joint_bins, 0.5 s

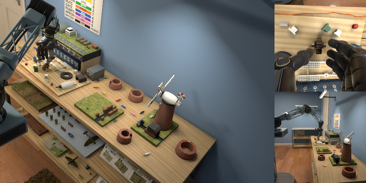R joints -23 62 23 66 -15 59 -43, 721 508 109, -14 7 -99, 6 100 7, 34, tips 0 -29 176, 30 28 178, 0 28 178, -30 28 178. Torso joints 578. Base. Camera -250 -865 1106, 70 41 -58, 60 -78 18

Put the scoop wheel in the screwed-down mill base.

127 136 126 126 127 122 127 57 128 128 128 128 128 128 128 128 128 128 128 128 128 128 128 128
